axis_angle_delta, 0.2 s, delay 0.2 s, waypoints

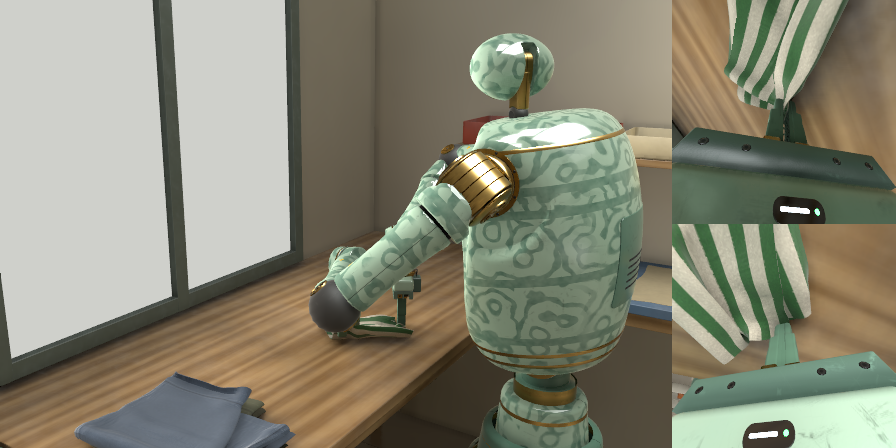R 391 -113 18, 0 1 -100, 51 -86 0, 0. L 466 45 31, 30 -32 -90, -63 65 -43, 4. Base. Camera -359 1367 685, 52 -82 -25, -85 -53 -1

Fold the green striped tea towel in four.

right position: 0.0 0.0 -0.8; rotation: 0.29 -0.42 0.86 0.2
left position: 0.1 -0.1 0.1; rotation: 0.43 0.75 -0.51 0.2; gripper: 0.0
base: 0.0 0.0 0.0
